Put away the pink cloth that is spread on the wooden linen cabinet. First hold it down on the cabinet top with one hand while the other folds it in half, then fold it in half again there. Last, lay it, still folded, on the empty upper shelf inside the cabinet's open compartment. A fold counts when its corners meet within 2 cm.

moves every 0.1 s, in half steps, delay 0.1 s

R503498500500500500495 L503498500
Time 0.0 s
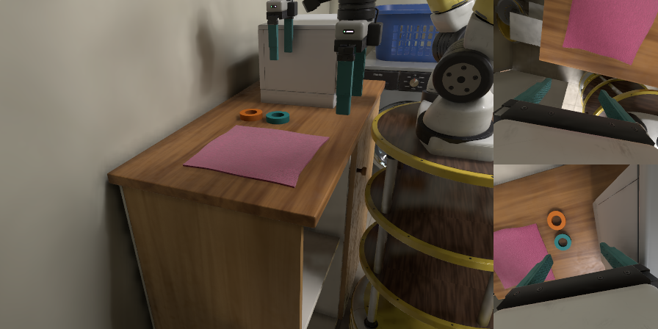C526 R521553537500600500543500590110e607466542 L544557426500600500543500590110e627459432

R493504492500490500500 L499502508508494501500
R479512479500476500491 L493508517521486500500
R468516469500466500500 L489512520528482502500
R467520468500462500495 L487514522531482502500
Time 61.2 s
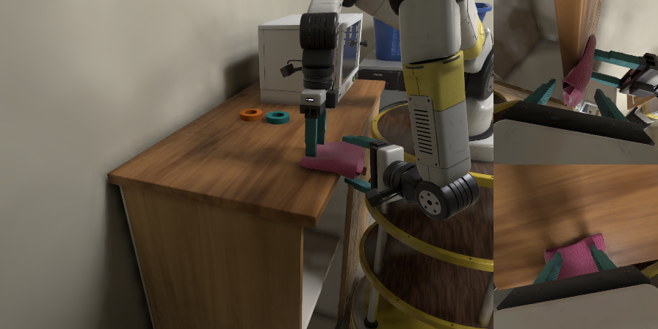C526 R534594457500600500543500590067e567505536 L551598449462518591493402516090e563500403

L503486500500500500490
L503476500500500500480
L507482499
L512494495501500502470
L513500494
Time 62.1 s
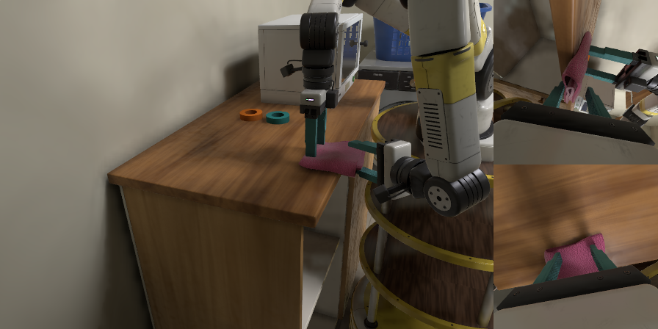C526 R534594457500600500543500590067e567505535 L554595447462518591493402516048e565498402

L506494498
L504498499
L503502497
hold
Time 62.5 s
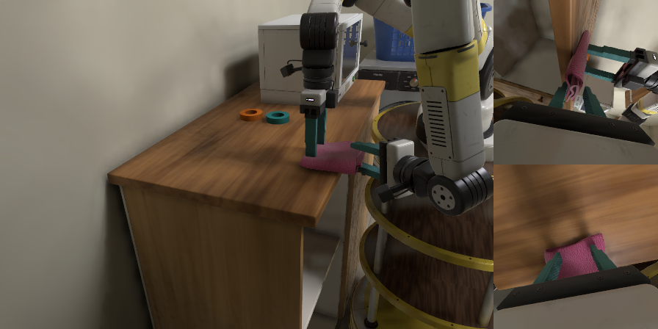C526 R534594457500600500543500590067e567505535 L555594447462517591493402516036e566497402

hold
hold
L500502503500500500496
L497502505
hold
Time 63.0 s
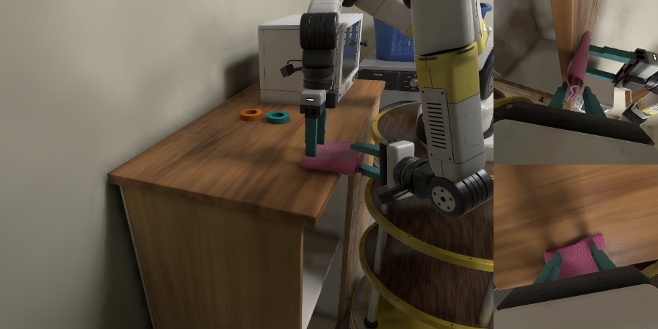C526 R534594457500600500543500590067e567505535 L555595447462517591493402516036e566498402

hold
L503500500498500501496
hold
L503498500500500500496
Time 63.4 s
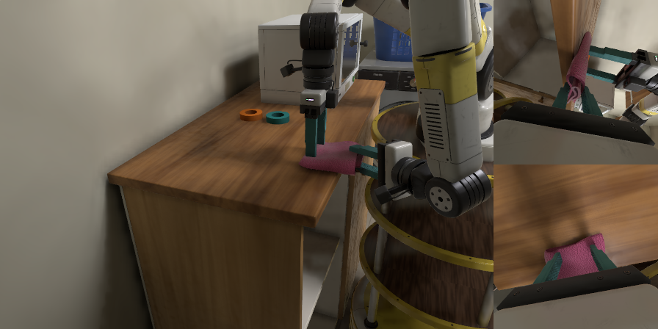C526 R534594457500600500543500590067e567505535 L554595447462518591493402516028e566498402

hold
L501498502500500500496
hold
L503498500500500500496
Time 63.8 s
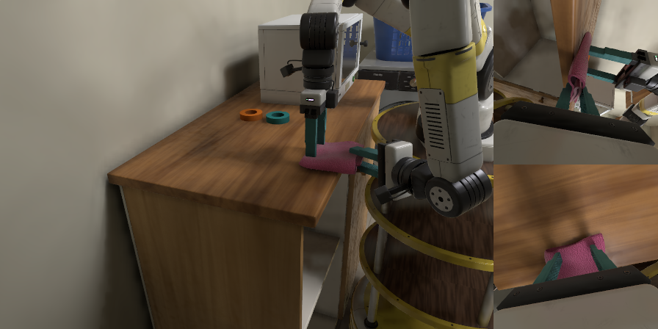C526 R534594457500600500543500590067e567505535 L554595447462518591493402516020e566498402

hold
L503500500500500500496
R503498503 L503500503
R507484505 L503498503501500502496
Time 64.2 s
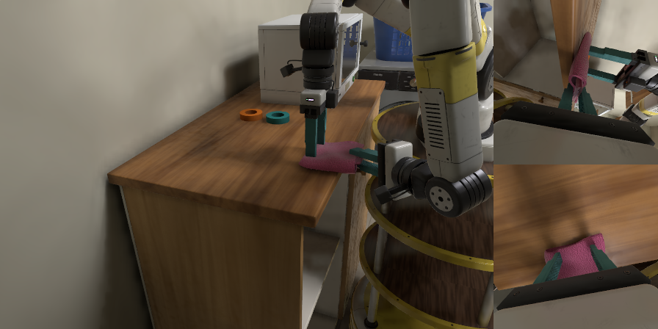C526 R534594457500600500543500590067e567505535 L554595447462518591493402516014e566498402

R516468510500500500490e508488512
R536460517500494500490e514478525
R552462527500488500460e522468534
R567472532500484500460e524466540 L503498500498500501497
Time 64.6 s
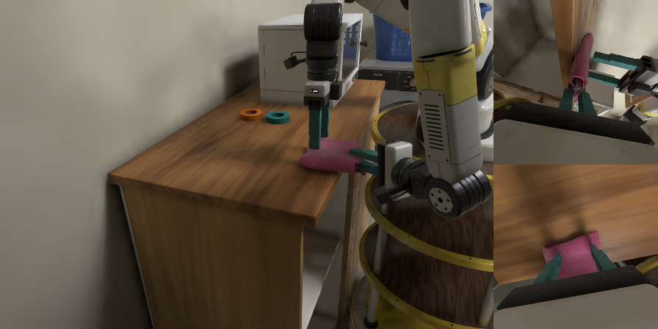C526 R536590458500600500542500591067e569501539 L554595447462517591493401516013e566498402

R574484534500484500460e524472540 L503500500498500501497
R574498534500482500469e523478539 L503500500500500500497
R573510532502482499500e517484533
R568526526500486497500e508494522 L501498502500500500497
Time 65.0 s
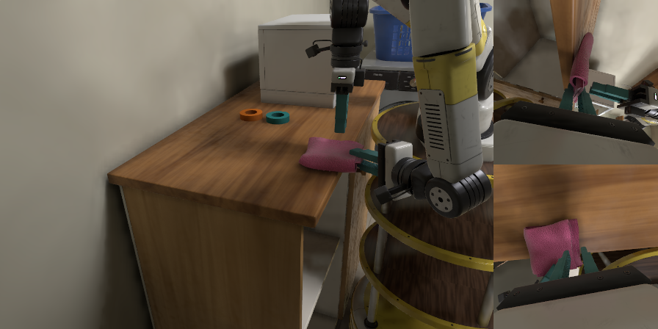C526 R552586466499600500529500596027e575494548 L554595447462517591493402516012e566498402

R555540518499490498500e500504513
R535542507500496500500e492512499
R517536498
R506520498
